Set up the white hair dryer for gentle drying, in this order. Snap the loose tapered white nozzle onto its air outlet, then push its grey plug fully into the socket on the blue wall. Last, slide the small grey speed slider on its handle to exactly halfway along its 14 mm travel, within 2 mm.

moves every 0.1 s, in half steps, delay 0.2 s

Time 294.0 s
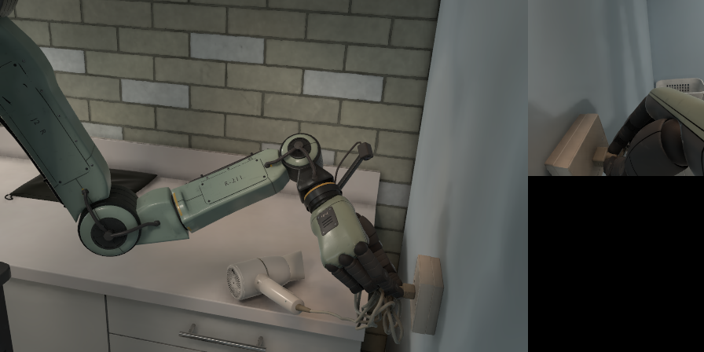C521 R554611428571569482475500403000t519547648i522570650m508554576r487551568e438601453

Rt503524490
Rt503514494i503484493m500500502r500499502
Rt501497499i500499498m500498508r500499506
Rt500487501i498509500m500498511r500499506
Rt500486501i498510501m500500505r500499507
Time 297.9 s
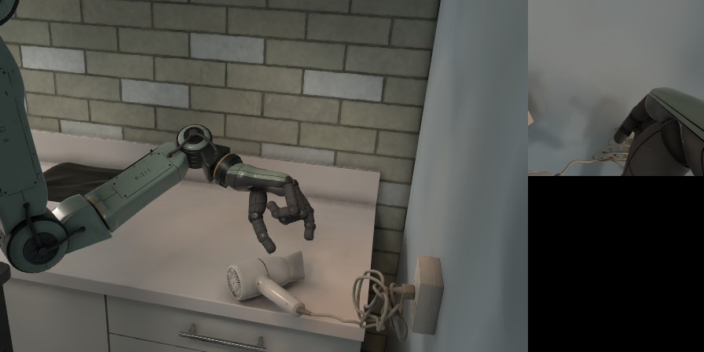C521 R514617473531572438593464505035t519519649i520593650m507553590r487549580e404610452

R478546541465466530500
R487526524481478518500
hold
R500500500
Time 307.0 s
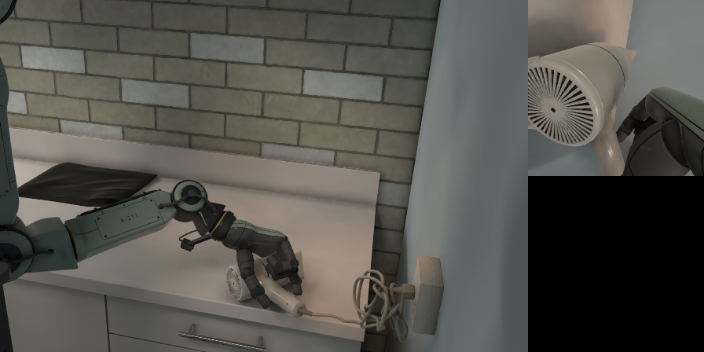C521 R513649476544565438581501559038t519517649i520596650m508552589r487549579e393610443

hold
R497494502
R493484509
R490470518500502500500
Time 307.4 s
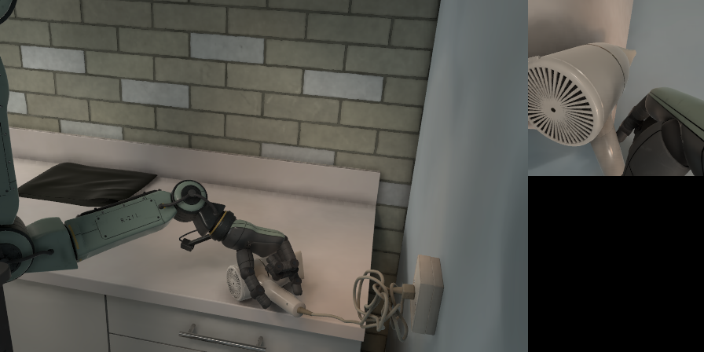C521 R513649476544565438581501559038t519517649i520596650m508552589r487549579e393610443

R489454525500508500500
R491438528502514499500
R496418533502524496500
R498420532501526497500
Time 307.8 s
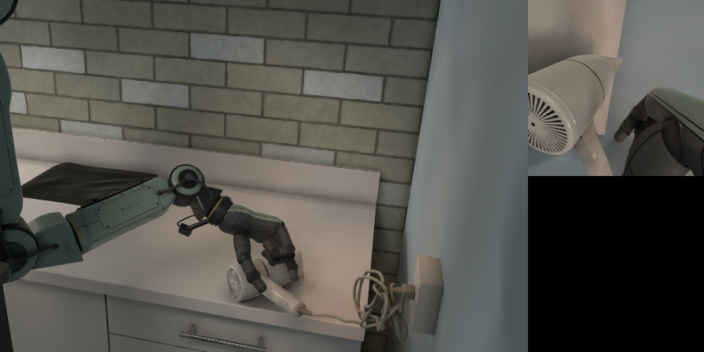C521 R511641480542565437583501556038t519517649i520596650m508552589r487549579e395610444

R500452519502516499500
R500484504500506500500
hold
hold
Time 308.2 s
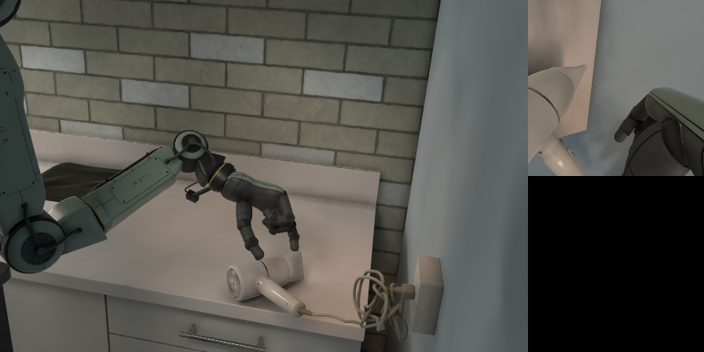C521 R510628485534566433590498544038t519517649i520596650m508552589r487549579e403610451

hold
hold
hold
hold
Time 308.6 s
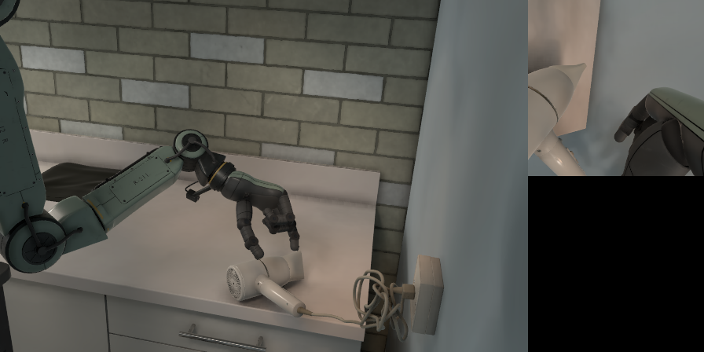C521 R510628485534565432590499544038t519517649i520596650m508552589r487549579e403610452

R500500500
hold
hold
hold
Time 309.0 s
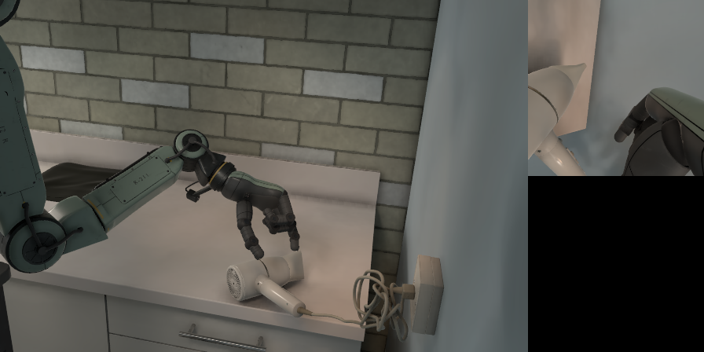C521 R510628485534565432590499544038t519517649i520596650m508552589r487549579e403610452

hold
hold
hold
hold
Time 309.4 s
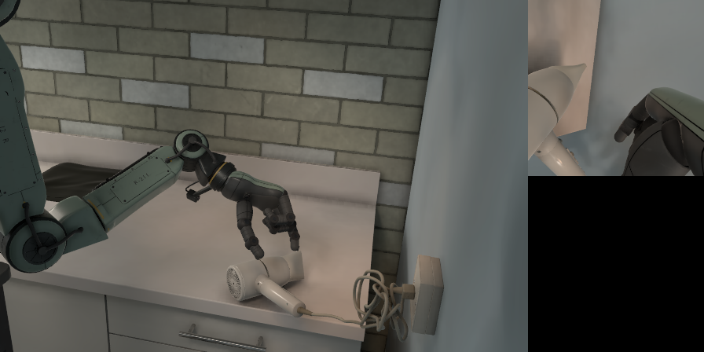C521 R510628485534565432590499544038t519517649i520596650m508552589r487549579e403610452

hold
hold
hold
hold
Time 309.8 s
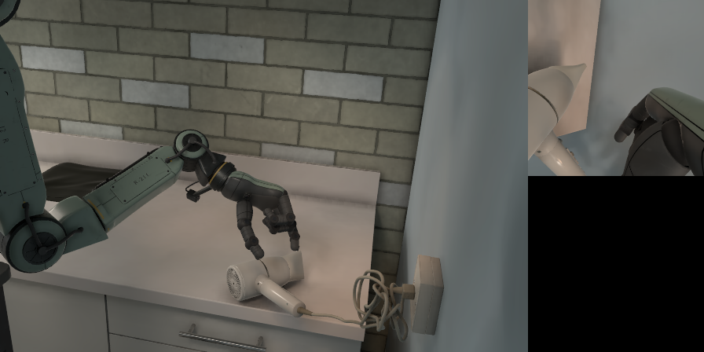C521 R510628485534565432590499544038t519517649i520596650m508552589r487549579e403610452

hold
hold
hold
hold
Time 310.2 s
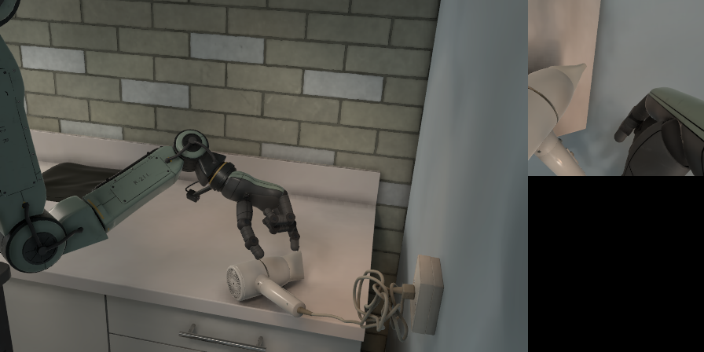C521 R510628485534565432590499544038t519517649i520596650m508552589r487549579e403610452

hold
hold
hold
hold
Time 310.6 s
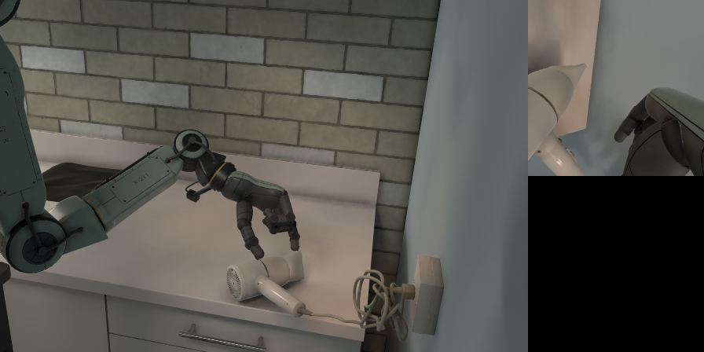C521 R510628485534565432590499544038t519517649i520596650m508552589r487549579e403610452

hold
hold
hold
hold
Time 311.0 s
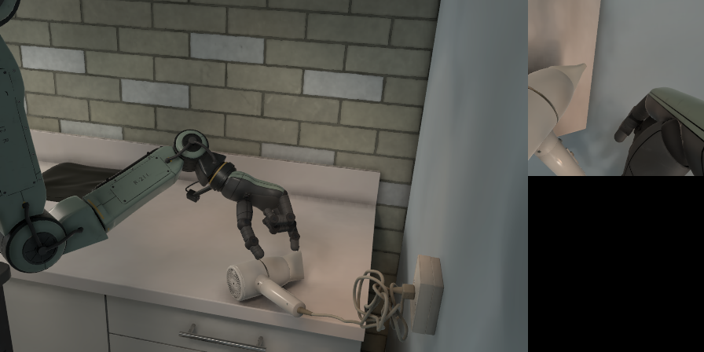C521 R510628485534565432590499544038t519517649i520596650m508552589r487549579e403610452

hold
hold
hold
hold
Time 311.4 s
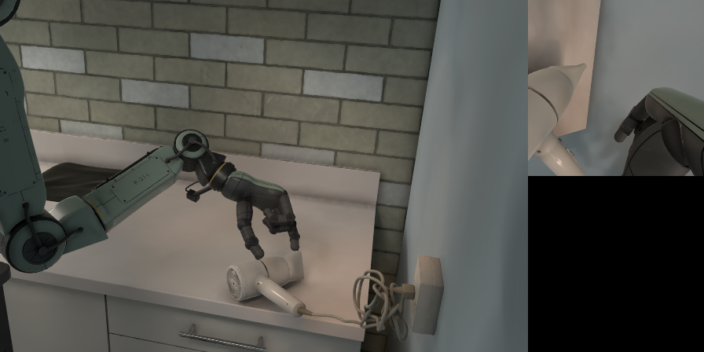C521 R510628485534565432590499544038t519517649i520596650m508552589r487549579e403610452

hold
hold
hold
hold
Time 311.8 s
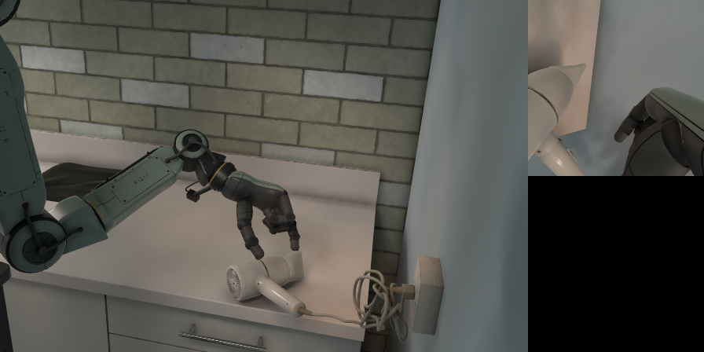C521 R510628485534565432590499544038t519517649i520596650m508552589r487549579e403610452

hold
hold
hold
hold
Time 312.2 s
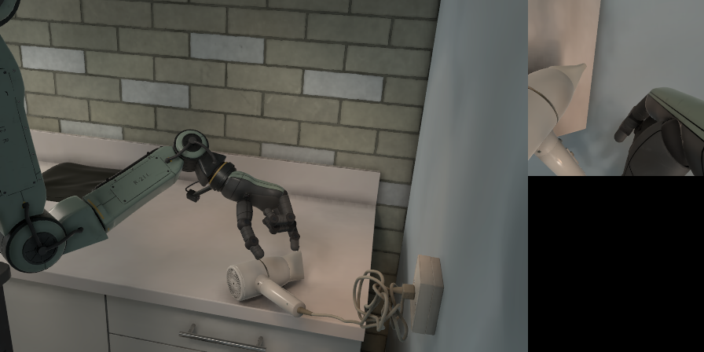C521 R510628485534565432590499544038t519517649i520596650m508552589r487549579e403610452

hold
hold
hold
hold
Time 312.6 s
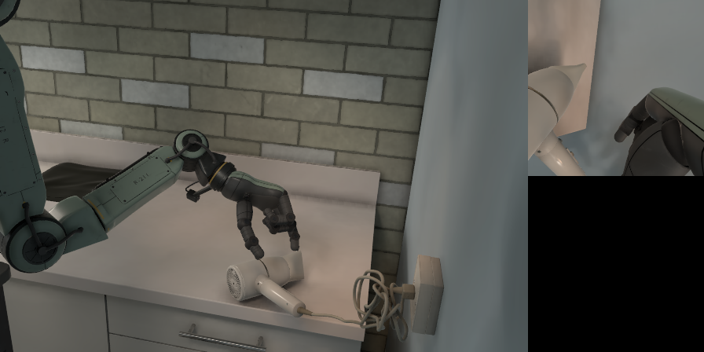C521 R510628485534565432590499544038t519517649i520596650m508552589r487549579e403610452

hold
hold
hold
hold
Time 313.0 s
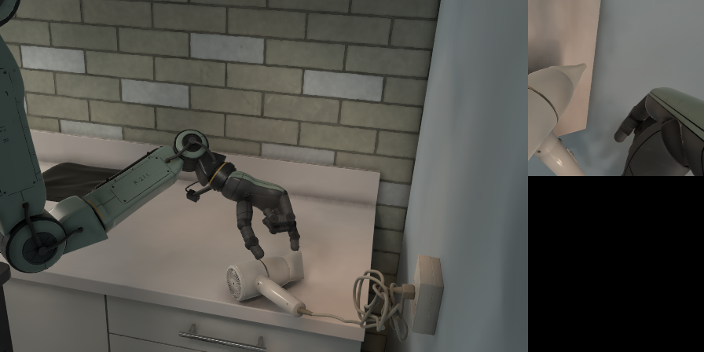C521 R510628485534565432590499544038t519517649i520596650m508552589r487549579e403610452

hold
hold
hold
hold
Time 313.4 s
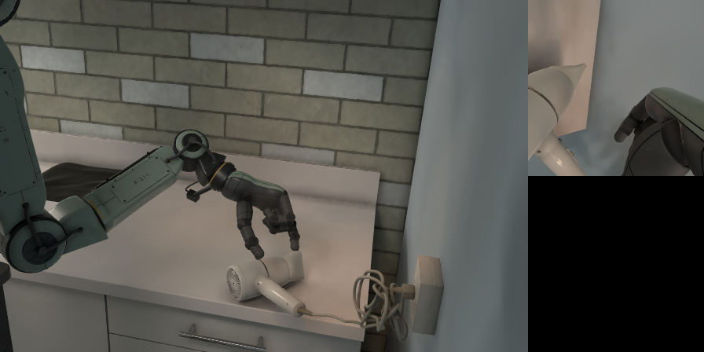C521 R510628485534565432590499544038t519517649i520596650m508552589r487549579e403610452

hold
hold
hold
hold
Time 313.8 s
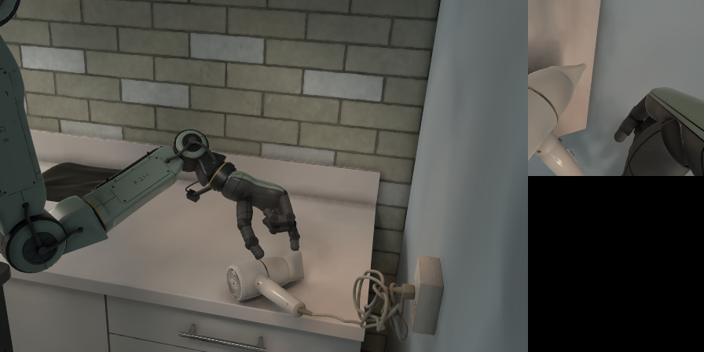C521 R510628485534565432590499544038t519517649i520596650m508552589r487549579e403610452

hold
hold
hold
hold
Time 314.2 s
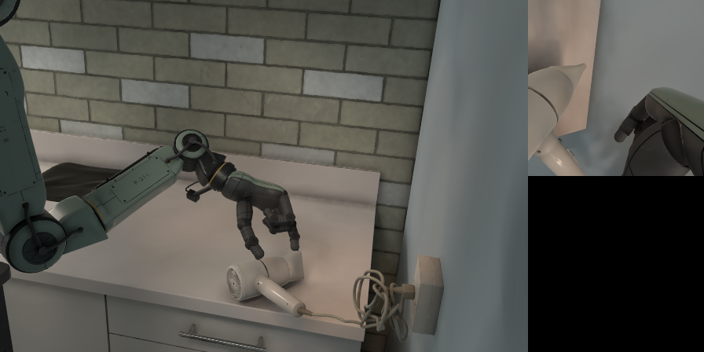C521 R510628485534565432590499544038t519517649i520596650m508552589r487549579e403610452

hold
hold
hold
hold
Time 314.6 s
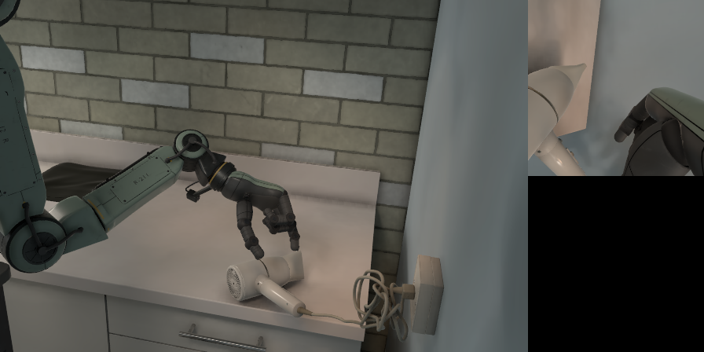C521 R510628485534565432590499544038t519517649i520596650m508552589r487549579e403610452

hold
hold
hold
hold
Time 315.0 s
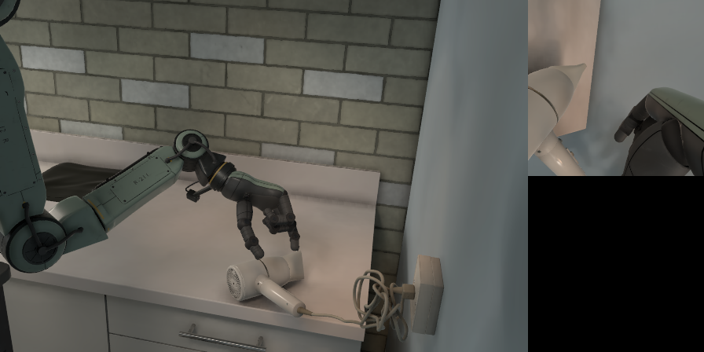C521 R510628485534565432590499544038t519517649i520596650m508552589r487549579e403610452

hold
hold
hold
hold
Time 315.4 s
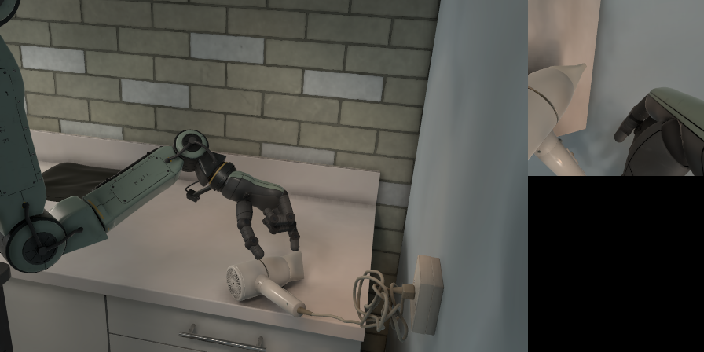C521 R510628485534565432590499544038t519517649i520596650m508552589r487549579e403610452

hold
hold
hold
hold
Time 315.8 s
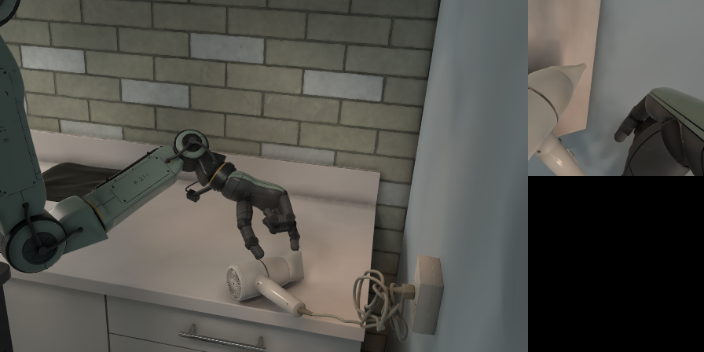C521 R510628485534565432590499544038t519517649i520596650m508552589r487549579e403610452

hold
hold
hold
hold
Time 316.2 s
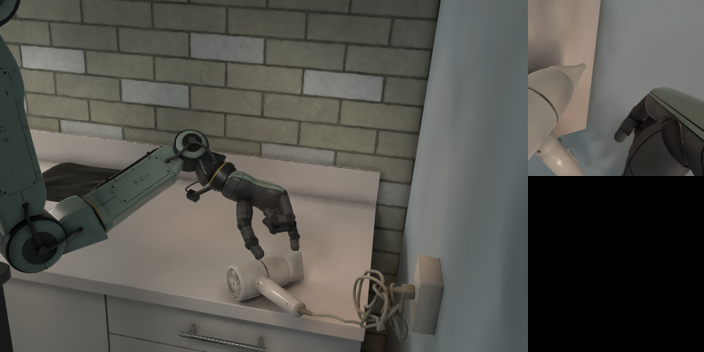C521 R510628485534565432590499544038t519517649i520596650m508552589r487549579e403610452

hold
hold
hold
hold
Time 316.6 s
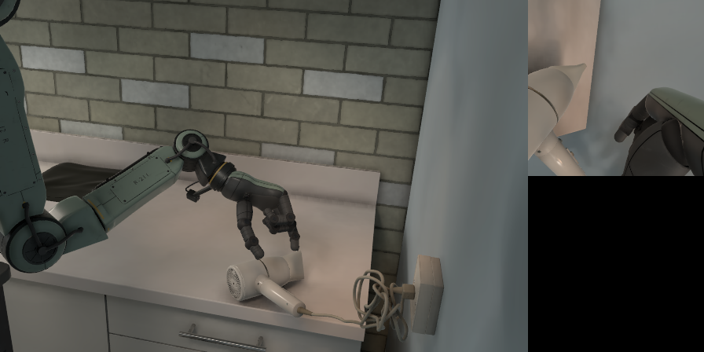C521 R510628485534565432590499544038t519517649i520596650m508552589r487549579e403610452

hold
hold
hold
hold
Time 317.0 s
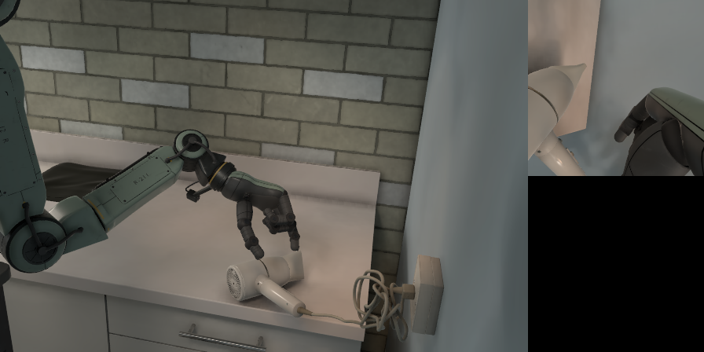C521 R510628485534565432590499544038t519517649i520596650m508552589r487549579e403610452

done
